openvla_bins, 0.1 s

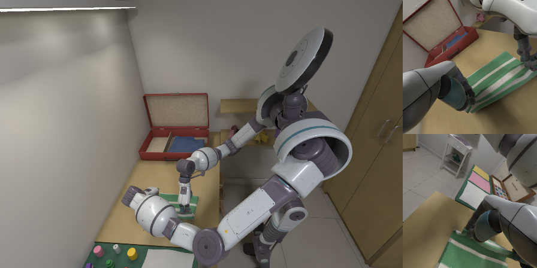R -80 433 1083, 4 82 56, -20 56 -80, 0, tips 14 49 153, 26 64 155, 6 67 155. L -273 421 1119, 6 82 56, -20 56 -80, 0, tips 20 -43 154, 28 -62 155, 7 -60 153. Base. Camera 1056, -6 -83 -56

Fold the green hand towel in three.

130 126 135 128 128 128 0 128 128 128 128 128 128 128 128 128 130 125 136 128 128 128 0 128 128 128 128 128 128 128 128 128 128 128 128
